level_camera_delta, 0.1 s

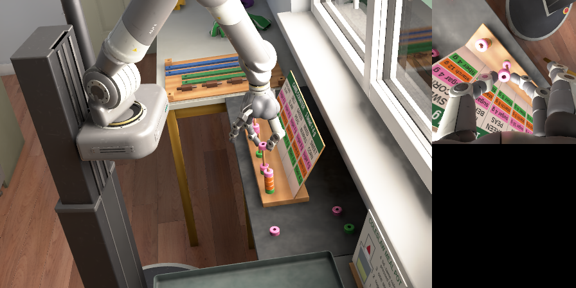R 42 931 1347, 0 100 -1, -76 0 64, 23, tips 0 -24 176, 30 96 176, 0 22 178, -30 107 171. Camera 1083, -6 56 82, 99 11 0

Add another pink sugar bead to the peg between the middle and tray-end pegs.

R499503512501500500485t500505498i500500500m500492498r500501499
